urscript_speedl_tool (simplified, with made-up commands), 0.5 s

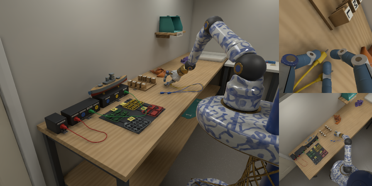R 212 488 1302, -54 69 48, 34 -35 87, 20, tips 0 -19 146, 17 9 146, -12 11 146. Base. Camera 514, 0 41 91, 100 0 0

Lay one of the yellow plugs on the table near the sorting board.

speedl(in_tool([-0.002, 0.000, 0.002, 0.00, 0.00, 0.00]), a=5)
rq_move(244)
set_thumb([0.000, 0.009, 0.000])
set_index([-0.012, -0.007, 0.000])
set_middle([0.015, -0.007, -0.001])
set_base([0.000, 0.000, 0.000])
